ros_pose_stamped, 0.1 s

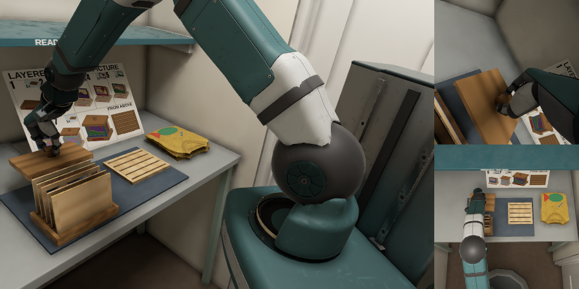R 473 -473 139, -18 -5 -98, 80 -59 -11, 9, tips 16 29 124, 16 62 125, 7 44 63. Base. Camera 305 258 534, -33 -83 -44, -94 30 15
pose: {position: {x: 0.4729, y: -0.4734, z: 0.1386}, orientation: {x: -0.887, y: -0.452, z: 0.090, w: 0.017}}
gripper: {position: 0.0087}
thumb: {thumb_x: 0.0157, thumb_y: 0.0292, thumb_z: 0.1242}
index: {index_x: 0.0160, index_y: 0.0617, index_z: 0.1255}
middle: {middle_x: 0.0068, middle_y: 0.0441, middle_z: 0.0630}
base: {forward: 0.0000, left: 0.0000, turn_left: 0.000}

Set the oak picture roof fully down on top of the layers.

pose: {position: {x: 0.4689, y: -0.4577, z: 0.1795}, orientation: {x: -0.883, y: -0.459, z: 0.094, w: 0.020}}
gripper: {position: 0.0000}
thumb: {thumb_x: 0.0163, thumb_y: 0.0381, thumb_z: 0.1221}
index: {index_x: 0.0164, index_y: 0.0526, index_z: 0.1229}
middle: {middle_x: 0.0068, middle_y: 0.0441, middle_z: 0.0629}
base: {forward: -0.0001, left: 0.0000, turn_left: 0.000}
